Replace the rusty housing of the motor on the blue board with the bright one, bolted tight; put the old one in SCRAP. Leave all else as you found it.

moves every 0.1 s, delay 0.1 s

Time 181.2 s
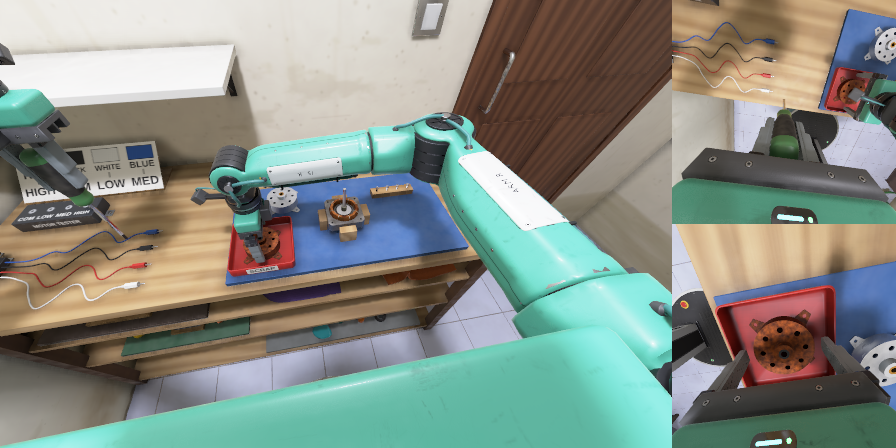C551 R453624339500600500480500598106e546559343 L397565319500600500598500518029e346541248 E490550

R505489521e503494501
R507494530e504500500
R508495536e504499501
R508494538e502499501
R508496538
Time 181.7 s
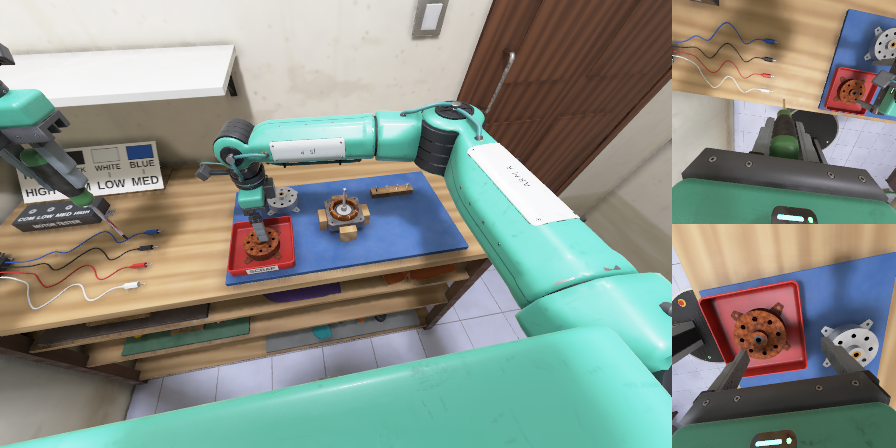C551 R455619352500600500480500598106e548557343 L397565319500600500598500518029e346541247 E490550

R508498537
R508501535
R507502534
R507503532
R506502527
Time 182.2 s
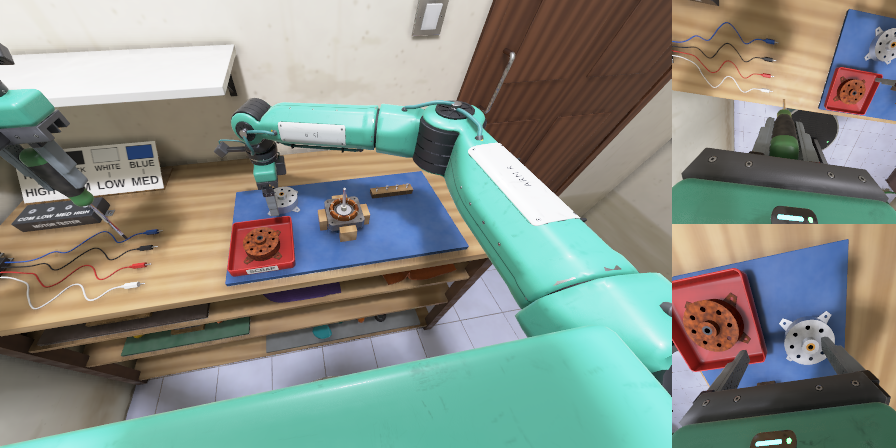C551 R458619372500600500480500598106e547558343 L397565319500600500598500518029e346541247 E490550

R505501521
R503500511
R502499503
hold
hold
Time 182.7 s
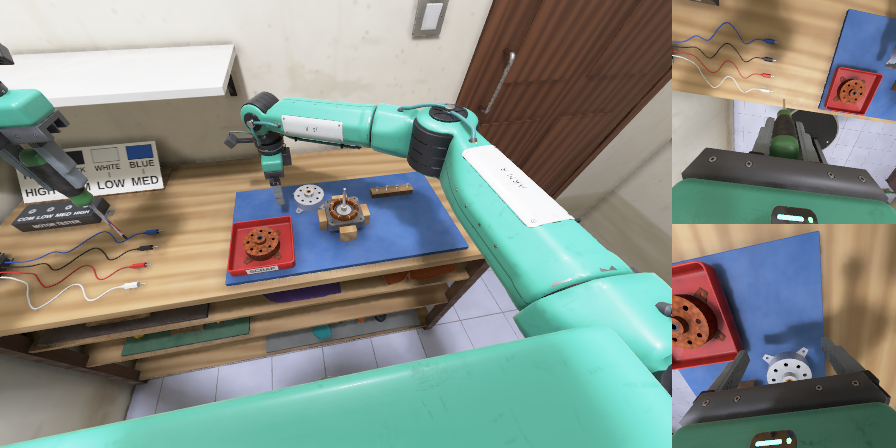C551 R460620379500600500480500598106e546559343 L397565318500600500598500518029e346541247 E490550

R512498500500499500500
R524497502
R535496504500498500500
R538496504
R536496504500498500500
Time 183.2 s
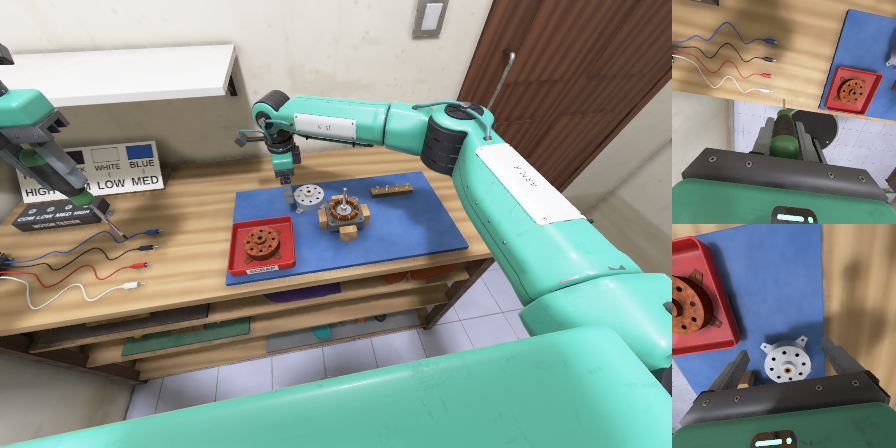C551 R470619381500600500478500598106e558558344 L397565318500600500598500518029e346541247 E490550

R529497503500498500500
R517498501
hold
R501499499
hold
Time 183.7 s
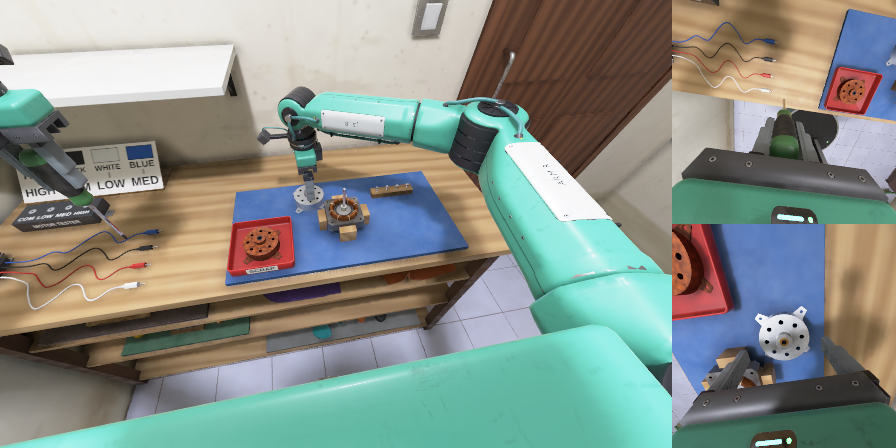C551 R479618382500600500476500597106e565557345 L397565318500600500598500518029e346541247 E490550

hold
R502504499
R501510499
R501516499
R501518500500501500500
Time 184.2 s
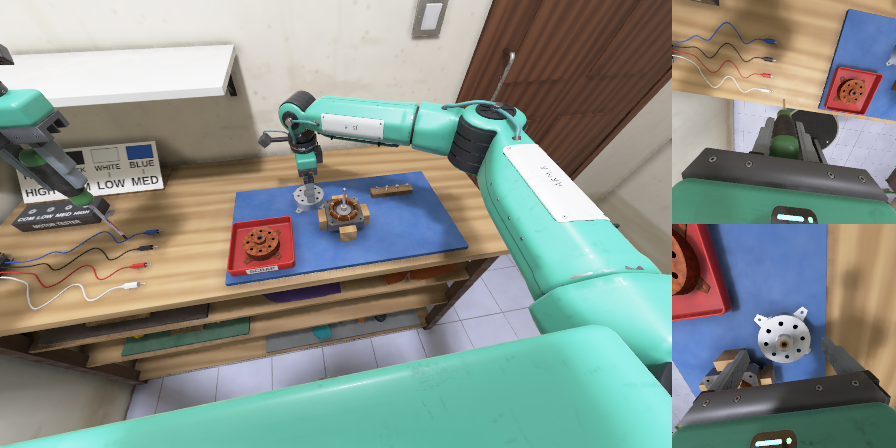C551 R479622382500600500476500597106e564559345 L397565318500600500598500518029e346541247 E490550

R501518499
R501518499
R501515499
R501511499
R501506499
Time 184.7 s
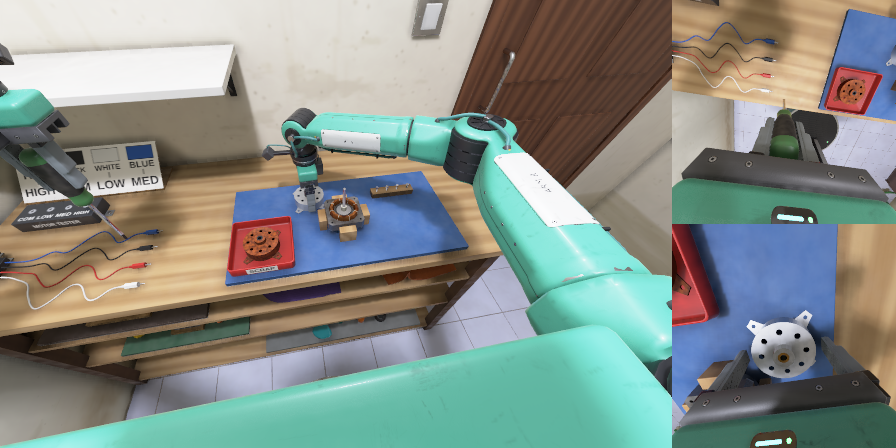C551 R479631382500600500477500597106e564564344 L397565318500600500598500518029e346541247 E490550

hold
R501499499
hold
R501499499500500501460
R501499499500500501460
R501499499500500500460
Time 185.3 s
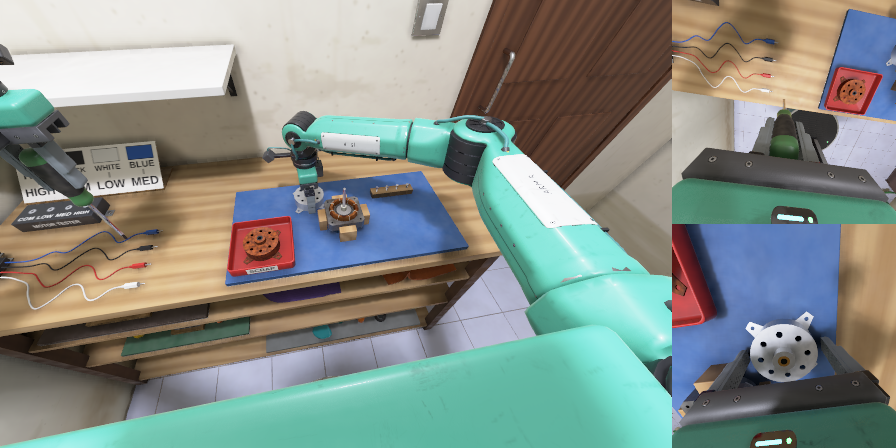C551 R479631382500600500477500597087e564564344 L397565318500600500598500518029e346541247 E490550

R501499499500500500490
R501498499500500500490
R501492499500500500490
R501484499
R503475497
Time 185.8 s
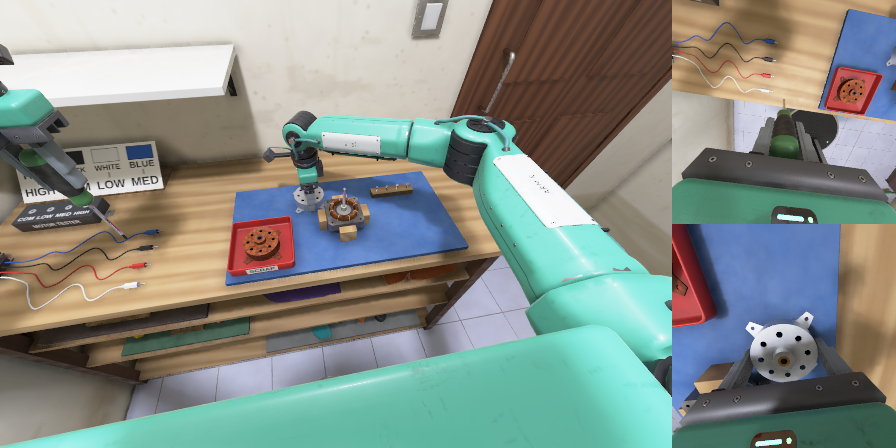C551 R479630382500600500477500597087e564563344 L397565318500600500598500518029e346541247 E490550

R506468495
R509461494
R511457492500501500500
R512455490500502500500
R513455489500502500500
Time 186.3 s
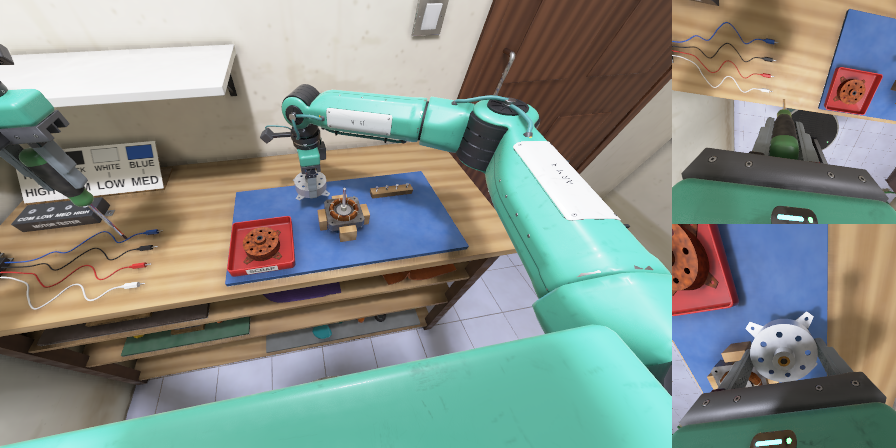C551 R483612379500600500478500598087e570553344 L397565318500600500598500518029e346541247 E490550

R516462486500502500500
R521472483500502500500
R528484477
R533494474
R533499473e536498491
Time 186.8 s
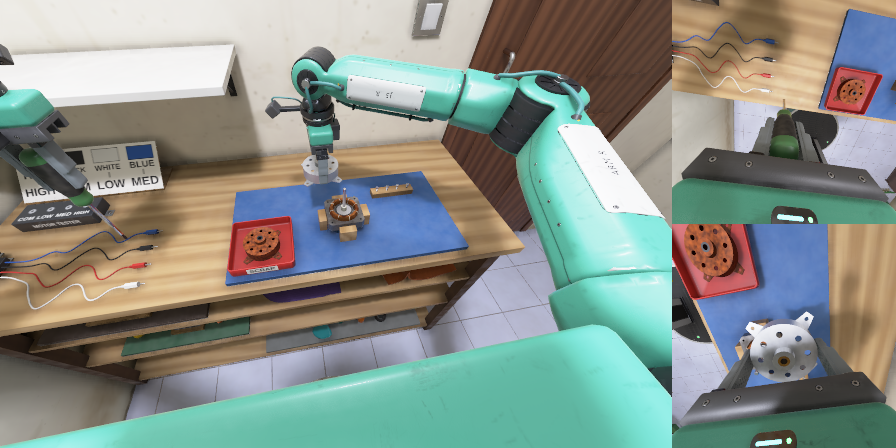C551 R493597371500600501481499598087e585547342 L397565318500600500598500518029e346541247 E490550

R529501476
R522501481
R515502487
R508501493
hold
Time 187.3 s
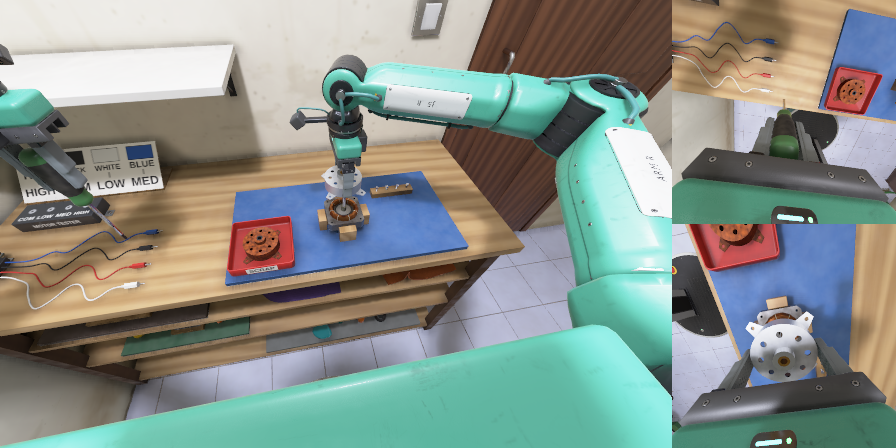C551 R505598362500600501481499598087e596547339 L396564319500600500598500518029e346541247 E490550

hold
hold
R501505499
R501510499
R501514499
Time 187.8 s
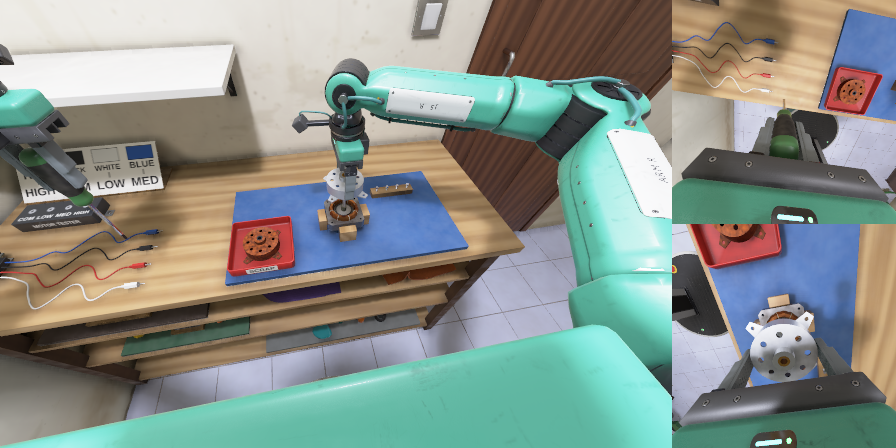C551 R505600362500600500481500598087e596548339 L396565319500600500598500518029e346541247 E490550

R500513499
R500511499
R501509499
R501509499
R501511499
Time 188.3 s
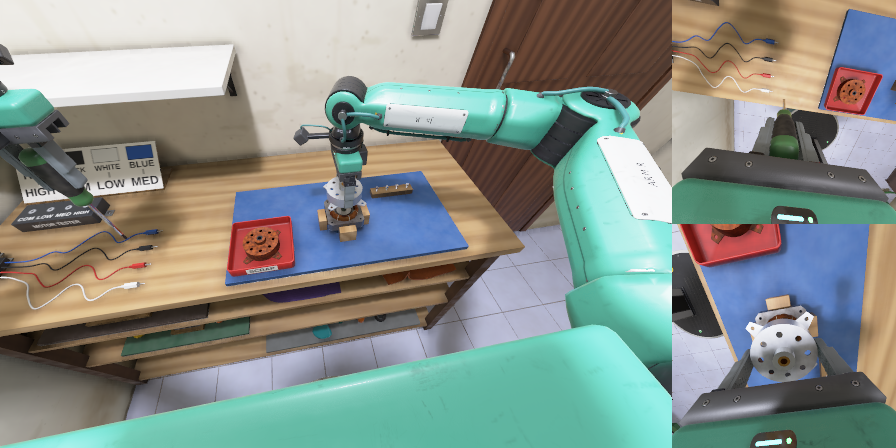C551 R505607362500600500481500598087e596551339 L396565319500600500598500518029e346541247 E490550

R501515499
R501518499
R501519499
R501518499
R501514499
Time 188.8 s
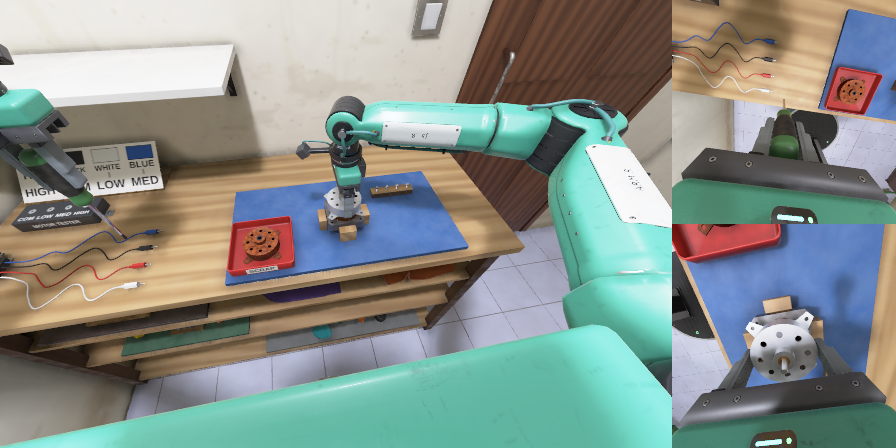C551 R505616361500600500481500598087e596556339 L396565319500600500598500518029e346541247 E490550

R501509499
R501504499
hold
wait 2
R501499500
R501500500
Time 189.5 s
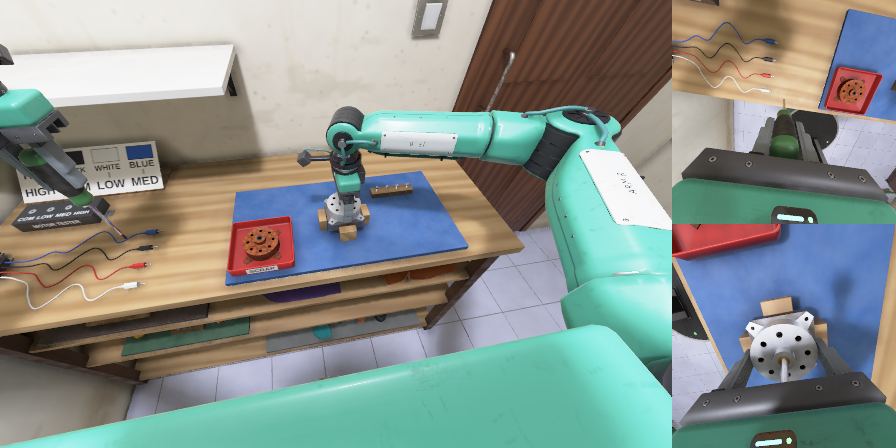C551 R505619362500600500481500598087e596557339 L396565319500600500598500518029e346541247 E490550

R501501499
R501501499
R501500499
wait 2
R501500499500500500512
hold
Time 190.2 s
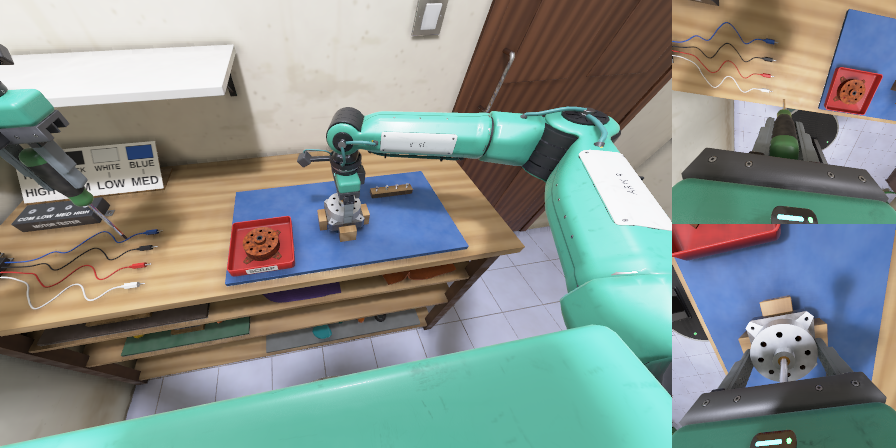C551 R505619362500600500481500598087e596558339 L396565319500600500598500518029e346541247 E490550

hold
hold
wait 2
R501495499
R501489499
R501480499
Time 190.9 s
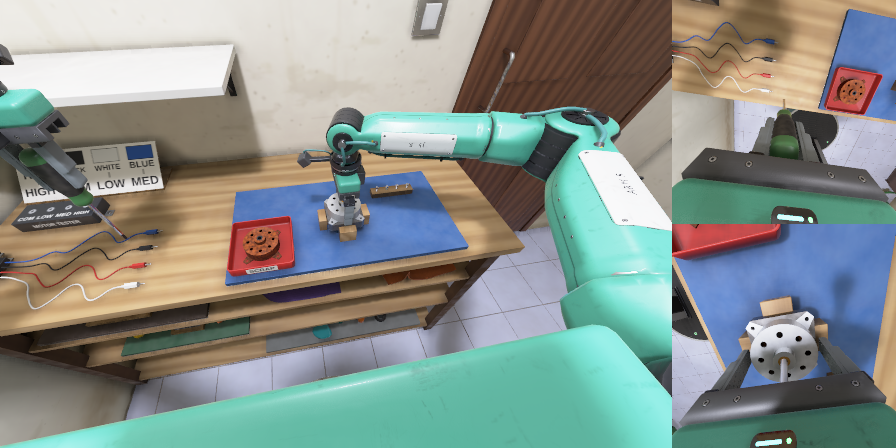C551 R505618362500600500481500598099e596557339 L396565319500600500598500518029e346541247 E490550

R501472499e499485500
R505474504
R513486513
R522497523
R529500530
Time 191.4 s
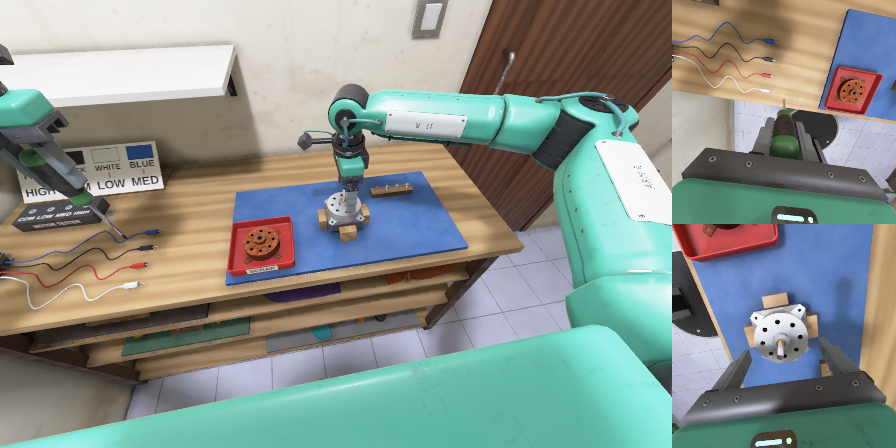C551 R508609365500600500481500598099e599553338 L397565319500600500598500518029e346541248 E490550

R531502532
R530505530
R527509527
R525513525
R521516522
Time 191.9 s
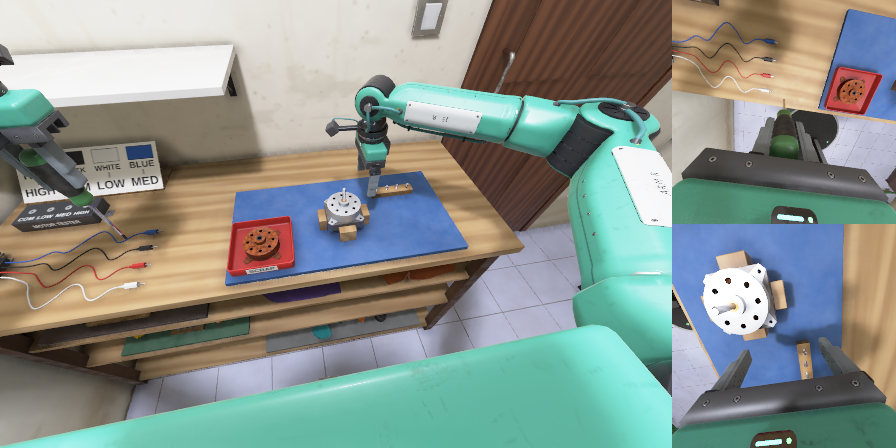C551 R522612381500600500481500598099e604555336 L396565319500600500598500518029e346541247 E490550

R519517518
R515515514
R510512509
R504508504
hold
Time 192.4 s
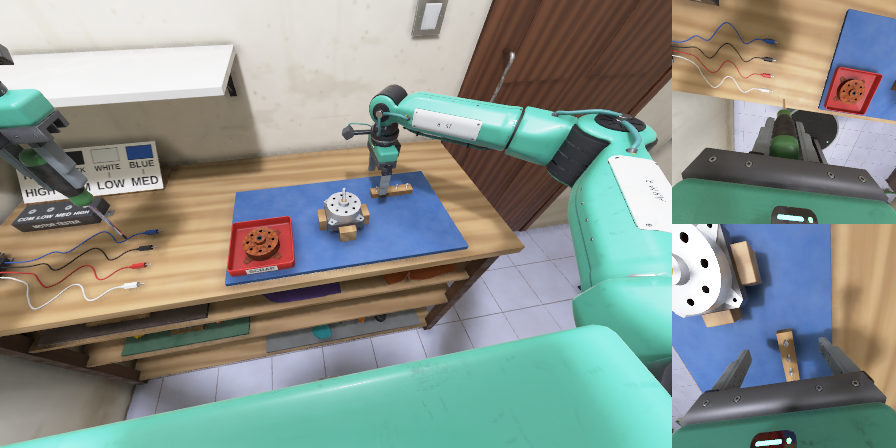C551 R529620389500600500481500598099e606559335 L396565318499600500598500518029e346541247 E490550

hold
hold
R501499499
R501500499500499500460
R501504499500499500460
R500509499500500500460
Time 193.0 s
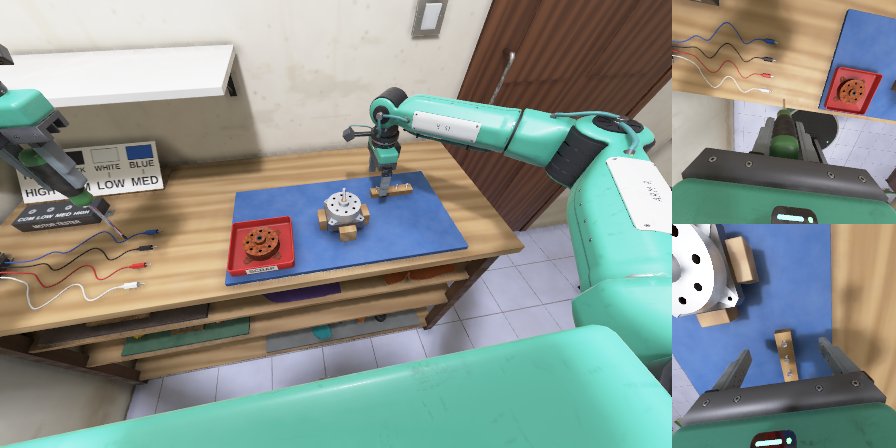C551 R530621390500600500480500598080e606559335 L396565319500600500598500518029e346541247 E490550

R500509499501500500460
R501505500501500500464
R501503499
R501504499
R501506499
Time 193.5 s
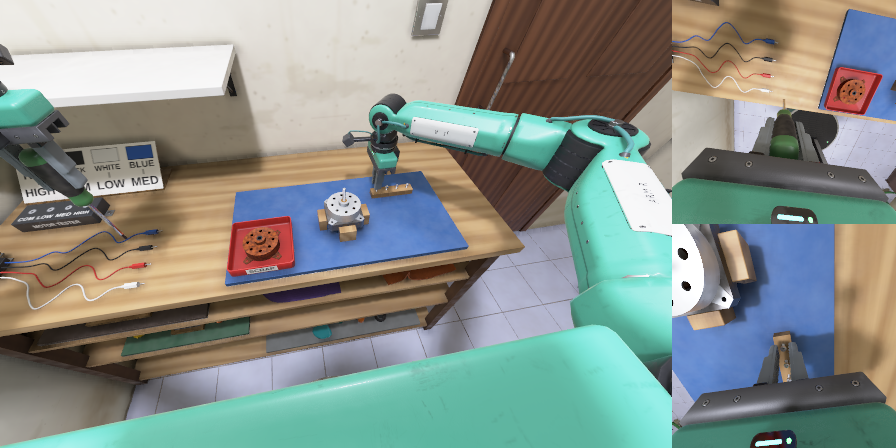C551 R529624390500600501480499598015e605561335 L396565319500600500598500518029e346541247 E490550

R501507499
R500505499
R500501499
hold
hold
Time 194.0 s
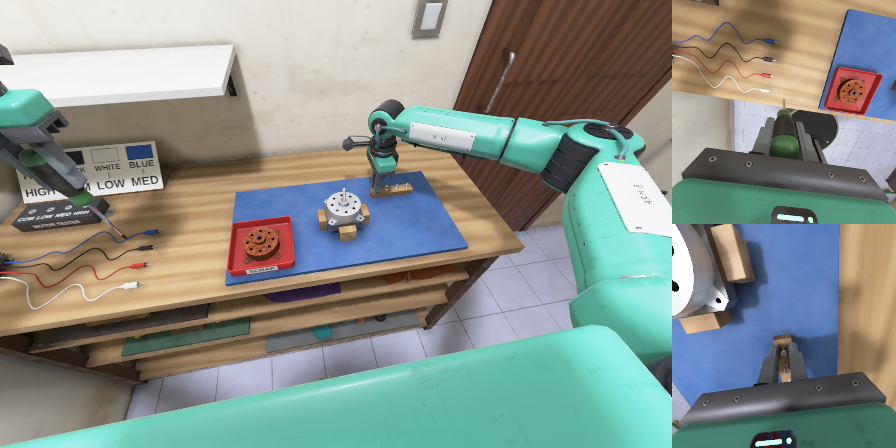C551 R529627390500600501480499598015e605562335 L396565319500600500598500518029e346541247 E490550

R501499499500500500485
hold
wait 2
R500497499
R500493499e498496501
R501488499e497492502
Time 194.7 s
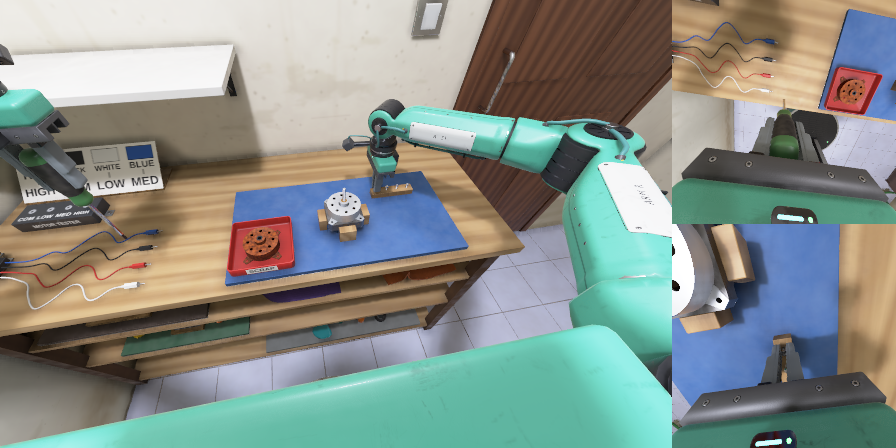C551 R529626390500600500480500598008e605561335 L396565319499600500598500518029e346541247 E490550

R501483499
R501479499
R501477499
R499478497500494500500
R497484491500482500500
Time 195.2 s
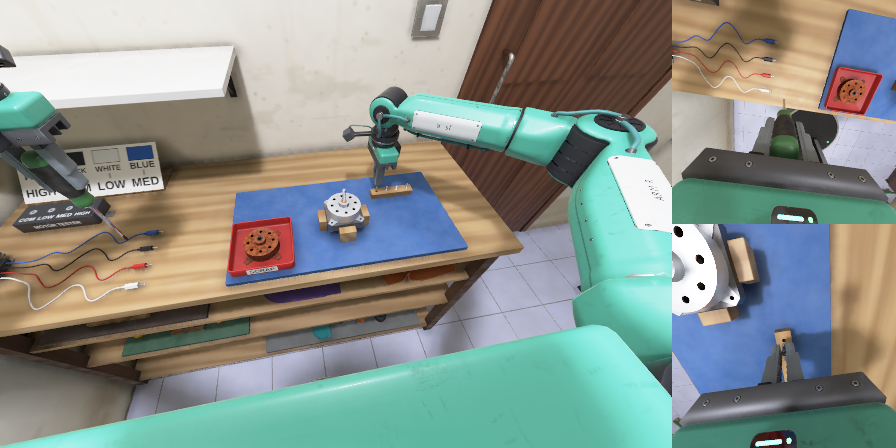C551 R530618390500600501479499598008e606557335 L396565319499600500598500518029e346541247 E490550

R495488484500470500500
R494487479500461500500
R492485477499456500500
R492485476499455500500
R492486476499454500500
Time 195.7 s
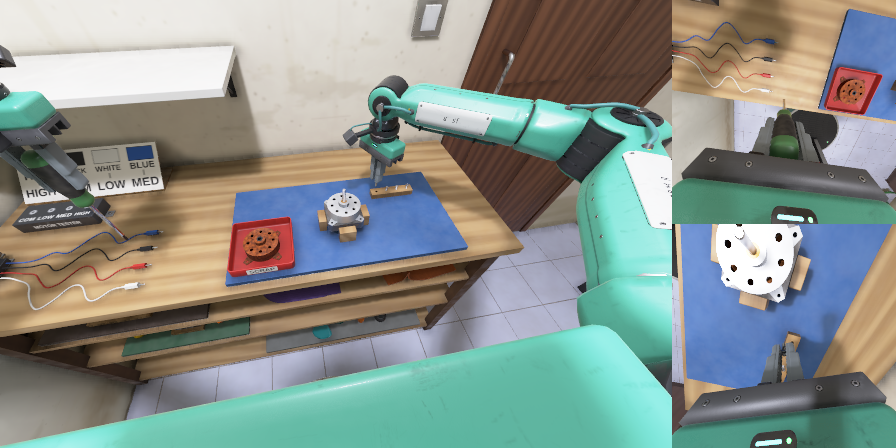C551 R526611381500600500426500567008e608554334 L396565319500600500598500518029e346541247 E490550

R492488476500454500500e501493499
R492490475500454500500
R492493474500454500500
R491496473499453500500
R491499473499453500500
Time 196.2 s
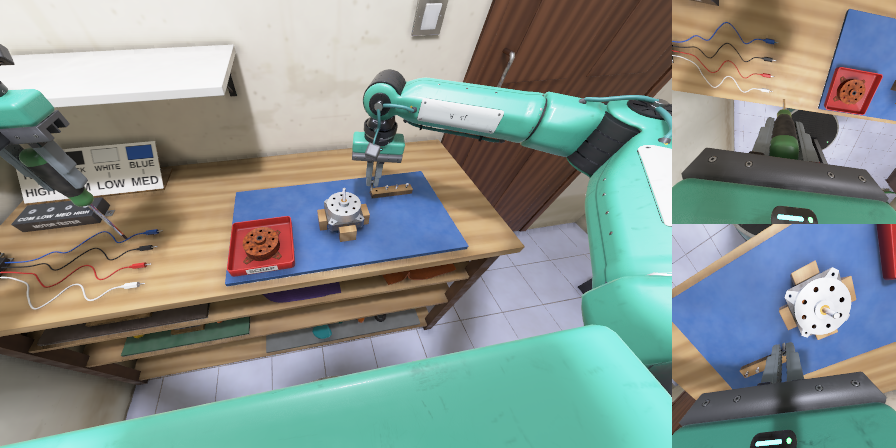C551 R522605368500600501400500491008e609552334 L396565319500600500598500518029e346541247 E490550

R491500473500454500500
R491500474500456500500
R492502477500462500500e496500502
R494506482500471500500
R497508489500482500500
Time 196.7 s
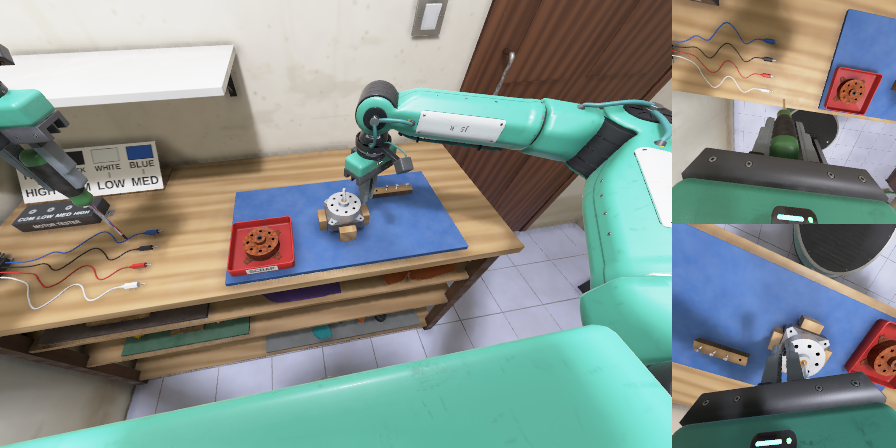C551 R518606355500600501434501425008e608553334 L396565319500600500598500518029e346541247 E490550

R499510494499491500500
R501507498
hold
R501500499
hold
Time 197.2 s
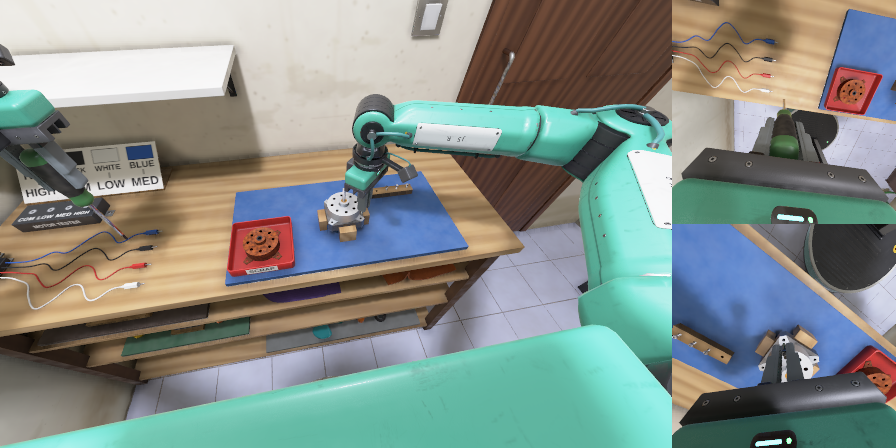C551 R517610353500600500444500417008e608554334 L396565319500600500598500518029e346541247 E490550

hold
R500506500
R500513501500501501500
R500512501
R501507500
R501504499
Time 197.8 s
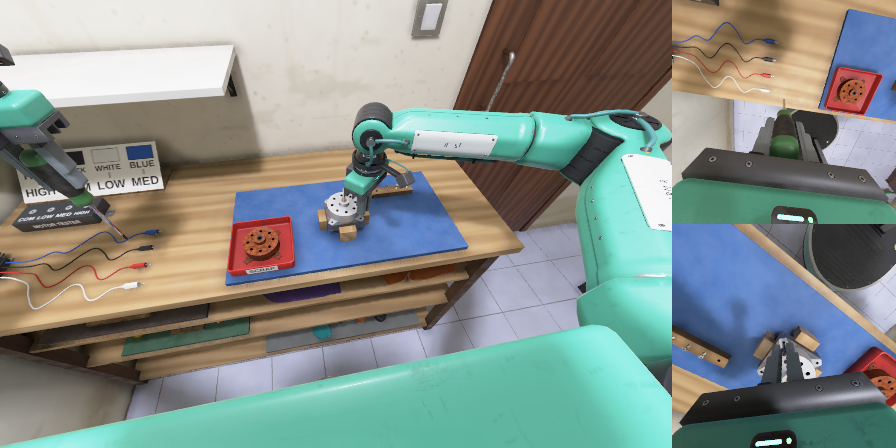C551 R517614354499600500443499418008e608557334 L396565319500600500598500518029e346541247 E490550

R501503498
R500502499
R500502499
hold
R501500499
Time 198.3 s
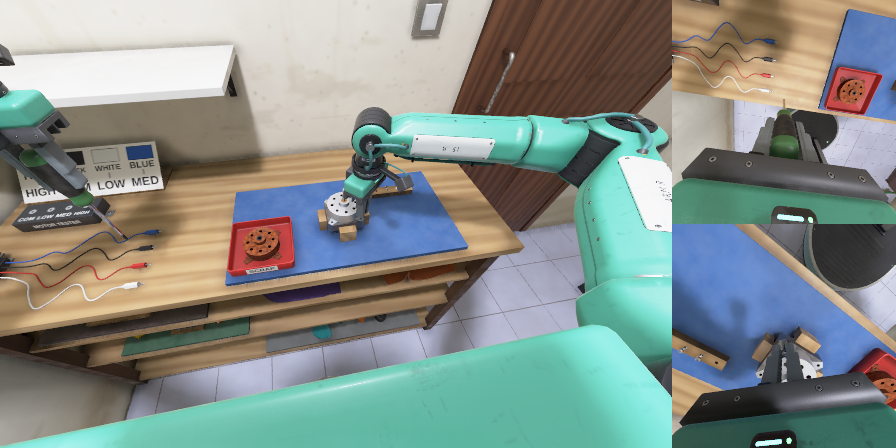C551 R516616354499600500443499418008e608558334 L396565319500600500598500518029e346541247 E490550

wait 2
R501504499
R501509500
R501511500
R501510500
R501506499
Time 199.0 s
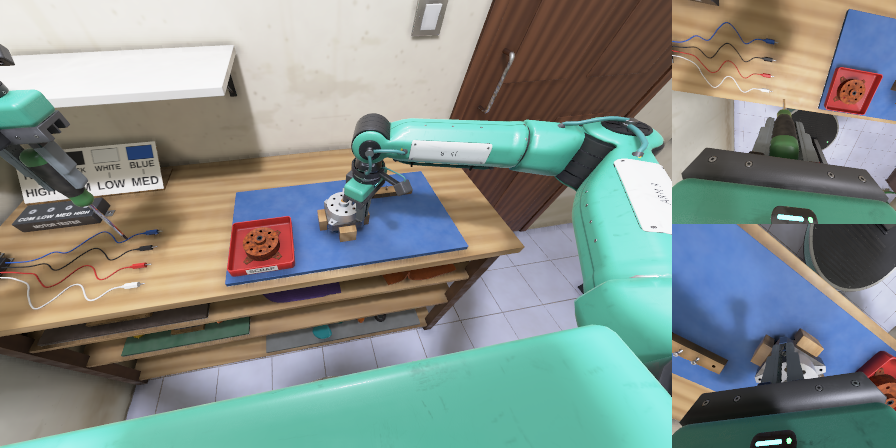C551 R517620354500600500443499418008e608560334 L396565319500600500598500518029e346541247 E490550

hold
R500499499
hold
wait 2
R501499499500500500510
R501499499500500500507
